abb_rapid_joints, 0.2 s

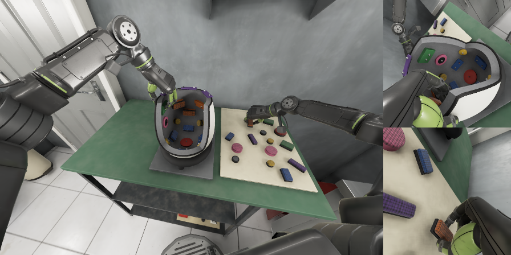R joints 104 74 -120 81 122 -34 -77, 550 -474 46, 38 -26 -89, 55 83 0, 11, tips 15 29 124, 16 65 125, 6 45 62, -10 43 56, -22 42 51. L joints 101 10 -74 62 107 -89 -62, 532 -19 250, 28 12 -95, 38 90 22, 26, tips 14 -22 124, 24 -63 125, 6 -63 125, -10 -42 56, -22 -41 51. Torso joints 439. Base. Camera 105 -24 509, 71 -18 -68, -24 -97 0
T_ROB_R: MoveAbsJ [103.9,74.4,-120.0,81.1,122.2,-33.8,-77.5], vmax, fine, tool0;
T_ROB_R: g_MoveTo 11.1;
T_ROB_R: Set_thumb [15.1,29.1,123.9];
T_ROB_R: Set_index [15.9,65.1,125.0];
T_ROB_R: Set_middle [6.5,45.2,62.4];
T_ROB_R: Set_ring [-10.4,42.8,55.8];
T_ROB_R: Set_little [-21.9,42.2,50.9];
T_ROB_L: MoveAbsJ [101.4,10.2,-74.3,61.9,107.4,-89.1,-61.8], vmax, fine, tool0;
T_ROB_L: g_MoveTo 26.0;
T_ROB_L: Set_thumb [13.9,-22.2,123.9];
T_ROB_L: Set_index [24.1,-62.9,125.3];
T_ROB_L: Set_middle [5.8,-63.5,125.1];
T_ROB_L: Set_ring [-10.3,-41.9,56.3];
T_ROB_L: Set_little [-21.8,-41.4,51.3];
Set_torso [438.8];
Set_base [0.0,0.0,0.0];

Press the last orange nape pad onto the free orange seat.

T_ROB_R: MoveAbsJ [103.9,74.4,-120.0,81.2,122.1,-33.7,-77.4], vmax, fine, tool0;
T_ROB_R: g_MoveTo 0.0;
T_ROB_R: Set_thumb [15.9,40.0,121.0];
T_ROB_R: Set_index [16.7,54.3,122.0];
T_ROB_R: Set_middle [6.5,44.4,63.1];
T_ROB_R: Set_ring [-10.6,43.1,55.6];
T_ROB_R: Set_little [-21.0,41.5,51.2];
T_ROB_L: MoveAbsJ [101.4,10.3,-74.3,62.1,107.4,-89.2,-61.8], vmax, fine, tool0;
T_ROB_L: g_MoveTo 11.1;
T_ROB_L: Set_thumb [22.0,-75.1,94.9];
T_ROB_L: Set_index [18.9,-34.2,111.9];
T_ROB_L: Set_middle [4.9,-36.5,110.0];
T_ROB_L: Set_ring [-10.6,-42.1,55.8];
T_ROB_L: Set_little [-21.1,-40.6,52.1];
